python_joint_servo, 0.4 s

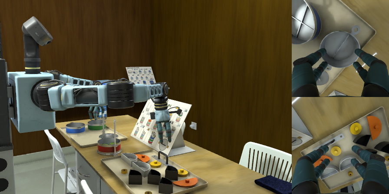R joints 98 54 -100 89 -92 83 -25, 547 -312 152, 11 -7 -99, -51 -86 0, 53, tips 19 -35 131, 19 34 131, -19 35 131, -19 -35 131. L joints 95 59 -109 64 -81 79 37, 537 463 93, 0 0 -100, 84 55 0, 66, tips 18 41 131, 19 -40 131, -19 -41 131, -19 41 131. Torso joints 627. Base. Camera -167 -1255 524, 54 83 -16, 84 -54 1
right.servo_j([1.718, 0.950, -1.752, 1.547, -1.603, 1.454, -0.433])
right.gripper.move(0.053)
right.move_thumb(0.019, -0.035, 0.131)
right.move_index(0.019, 0.034, 0.131)
right.move_middle(-0.019, 0.035, 0.131)
right.move_ring(-0.019, -0.035, 0.131)
left.servo_j([1.663, 1.027, -1.897, 1.122, -1.419, 1.371, 0.651])
left.gripper.move(0.066)
left.move_thumb(0.018, 0.041, 0.131)
left.move_index(0.019, -0.040, 0.131)
left.move_middle(-0.019, -0.041, 0.131)
left.move_ring(-0.019, 0.041, 0.131)
torso.move(0.627)
base.move(0.000, 0.000, 0.000)

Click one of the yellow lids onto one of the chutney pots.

right.servo_j([1.621, 0.955, -1.765, 1.246, -1.645, 1.340, -0.560])
right.move_thumb(0.019, -0.034, 0.131)
right.move_index(0.019, 0.035, 0.132)
right.move_middle(-0.019, 0.034, 0.131)
left.servo_j([1.662, 1.026, -1.897, 1.121, -1.419, 1.371, 0.651])
left.move_thumb(0.018, 0.042, 0.131)
left.move_index(0.019, -0.041, 0.131)
